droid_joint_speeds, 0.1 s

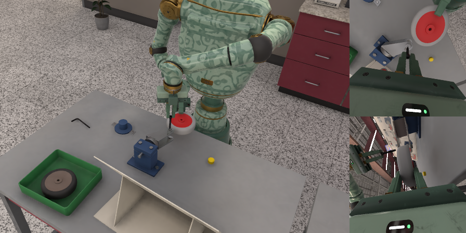R joints -13 25 -49 111 -93 -33 25, 336 -39 86, 90 43 -1, -2 0 -100, 32. L joints 105 2 -114 78 130 -82 127, 472 -26 193, 0 0 -100, -55 84 -1, 10. Torso joints 415. Base. Camera 1335 371 966, -71 -31 -64, -44 89 6

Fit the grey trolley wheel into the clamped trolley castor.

[0.16, 0.01, 0.08, -0.08, 0.08, 0.11, 0.03, 1.00, -0.01, 0.00, 0.00, -0.02, 0.00, -0.01, -0.01, 1.00, 0.000, 0.000, 0.000, 0.00]
